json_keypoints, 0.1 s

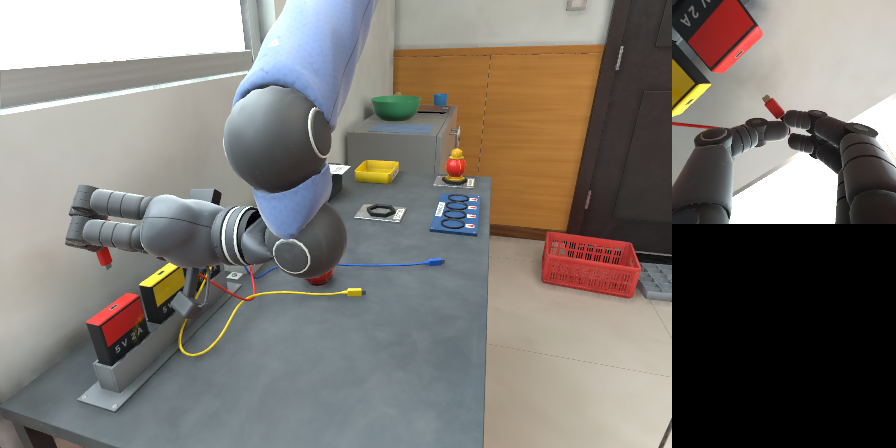R 865 111 199, 100 0 -10, 7 75 66, 0, tips 0 -6 158, 15 9 160, -15 16 159. Base. Camera 456 441 397, 31 -86 -40, -95 -32 -3
{"arm": {"points": [745.7, 111.5, 210.9, 864.5, 103.7, 192.5, 865.8, 118.7, 205.6], "thumb": [0.0, -6.3, 157.8], "index": [15.2, 9.0, 159.6], "middle": [-15.2, 16.0, 158.6]}, "base": [0.0, 0.0, 0.000]}

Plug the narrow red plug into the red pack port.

{"arm": {"points": [750.4, 111.1, 208.9, 868.9, 103.1, 189.0, 870.4, 118.2, 202.2], "thumb": [0.0, -4.6, 156.6], "index": [15.2, 6.4, 158.6], "middle": [-15.2, 16.2, 158.7]}, "base": [0.1, 0.0, 0.000]}
